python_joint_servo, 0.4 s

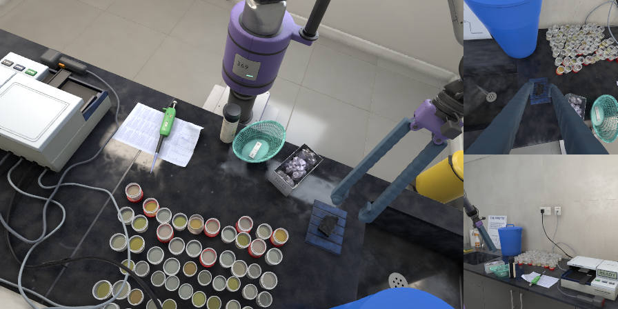R joints -42 34 82 -26 52 69, 760 471 151, 40 -10 -91, -23 -97 0, 55. Torso joints 75. Camera 1156 162 828, -51 -5 -86, -35 93 15
arm.servo_j([-0.735, 0.598, 1.436, -0.446, 0.912, 1.210])
arm.gripper.move(0.055)
torso.move(0.075)

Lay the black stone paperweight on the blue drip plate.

finish()
